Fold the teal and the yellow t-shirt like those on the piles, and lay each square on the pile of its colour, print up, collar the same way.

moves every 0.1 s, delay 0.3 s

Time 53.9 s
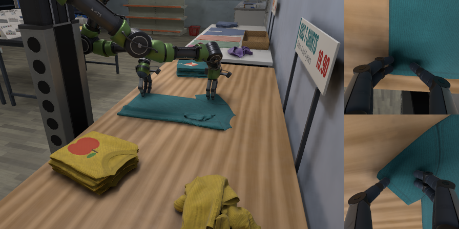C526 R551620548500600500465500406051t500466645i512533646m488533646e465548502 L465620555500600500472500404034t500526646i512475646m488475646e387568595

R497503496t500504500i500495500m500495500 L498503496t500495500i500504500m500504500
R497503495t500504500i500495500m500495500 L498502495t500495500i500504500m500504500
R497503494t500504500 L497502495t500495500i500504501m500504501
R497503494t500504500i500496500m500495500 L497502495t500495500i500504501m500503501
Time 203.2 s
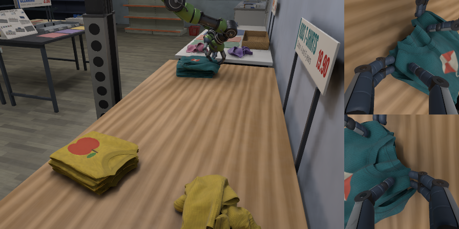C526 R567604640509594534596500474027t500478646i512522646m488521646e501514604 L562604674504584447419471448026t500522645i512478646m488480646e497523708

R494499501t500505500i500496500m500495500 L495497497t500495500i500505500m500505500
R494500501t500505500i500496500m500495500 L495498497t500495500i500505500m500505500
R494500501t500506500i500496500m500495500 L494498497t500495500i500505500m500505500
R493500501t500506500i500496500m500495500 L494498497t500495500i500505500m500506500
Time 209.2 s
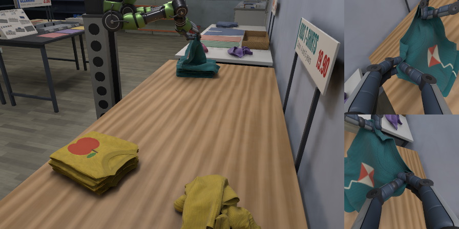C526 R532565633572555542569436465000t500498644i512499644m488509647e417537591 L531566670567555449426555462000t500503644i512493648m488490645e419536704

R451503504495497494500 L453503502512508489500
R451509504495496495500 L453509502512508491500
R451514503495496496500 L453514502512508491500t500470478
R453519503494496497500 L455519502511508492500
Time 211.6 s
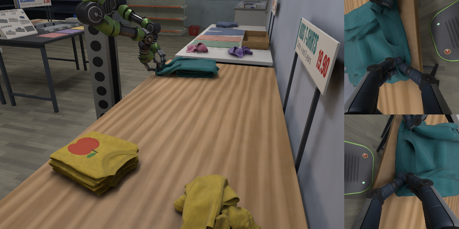C526 R475617637549579537583445509000t500498644i512498644m488508647e406528563 L481617672544579458431560541000t500502644i512493648m488490645e403526731

hold
hold
hold
hold
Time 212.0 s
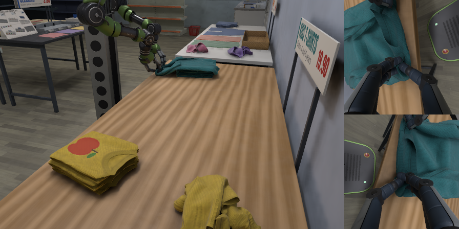C526 R475617637548580537583446509000t500498643i512498644m488508647e406528564 L480617672543580459430559541000t500502644i512493648m488490645e403526730

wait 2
Lt500471479i500529483m500522489
Lt500485489i500516490m500511494
Lt500513500i500490498m500489501
Lt500530502i500474499m500474502
Lt500538502i500470500m500471502
Lt500531500i500475500m500480500
Lt500524499i500488500m500491500
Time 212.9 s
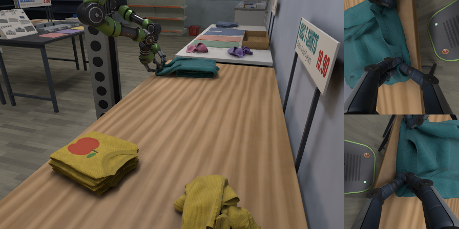C526 R475617637548580537583446510000t500498643i512498644m488508647e406528564 L480617672543580459430559541014t500513644i512485646m488481646e403526730

R500500500 Lt500521500i500496500m500498500
Lt500521500
Lt500520501
Lt500521501
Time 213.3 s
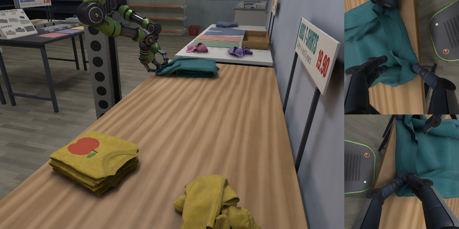C526 R475617637548580537583445509000t500498643i512498644m488508647e406528564 L481616672544580458430559541055t500533643i512462647m488462647e403526730

Lt500521501
L497503503500500500500t500522501
L497496503500500499500t500522501
L497486503500500498500t500523501
L499471503499497497500
L505457502496494497500t500499501
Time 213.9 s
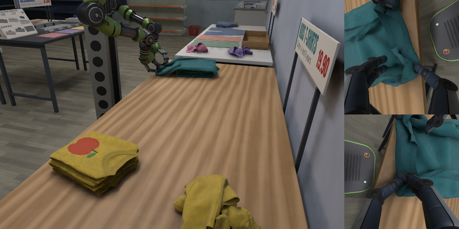C526 R475617636548580537583445509000t500498643i512498644m488508647e406528564 L481615672544580458430559541058t500537644i512462647m488462647e402526730

L510453504493489499500t500486501
L515457505490485502500t500484500
L519463506488482504500t500489500
L521468506487481506500
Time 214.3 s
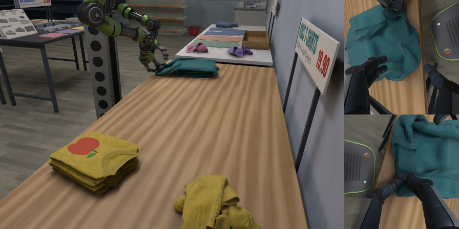C526 R475617637548580537583446510000t500498643i512498644m488508647e406528564 L481606673547578459430562537075t500554646i512461647m488462647e397522732

L522471506487481507500
L523473506487481508500
L525474506487481509500
L527475506487481510500
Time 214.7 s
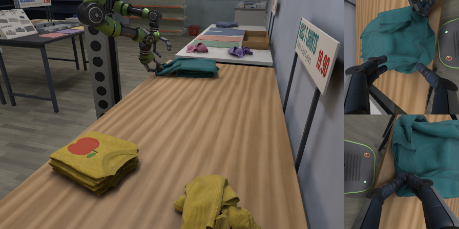C526 R475617637548580537583445510000t500498643i512498644m488508647e406528564 L487594675552575459422562514061t500540646i512461647m488462647e392522718

R500500500 L529474506488482511500
L531474506488482511500
L533475505489482512500
L535476505490482512500
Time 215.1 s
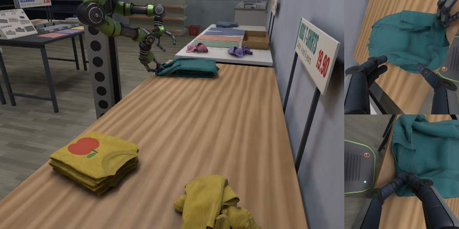C526 R475617637548580537583445510000t500498643i512498644m488508647e406528564 L495585677553574459416553488061t500540646i512461647m488462647e396526706

L536477504490482513500
L537479504491482513500
L537481503491482514500
L537484502492482514500
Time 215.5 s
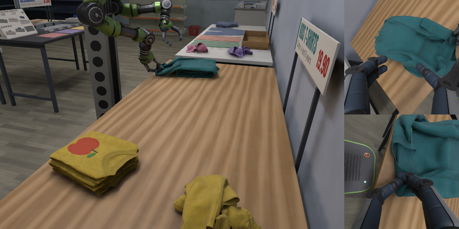C526 R475617636548580537583445510000t500498643i512498644m488508647e406528564 L506577678551576461415539465061t500540646i512461647m488462647e408532702

L536487501492482513500
L536490500492481513500
L535493499492481513500
L535496498493481513500
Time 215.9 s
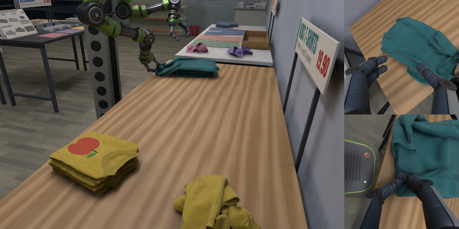C526 R475617636548580537583446510000t500498643i512498644m488508647e406528564 L518571680547580463420522444061t500540646i512461647m488462647e423537702

L535498497493481513500
L534499497494480513500
L534499497494480513500
L533499496495480513500
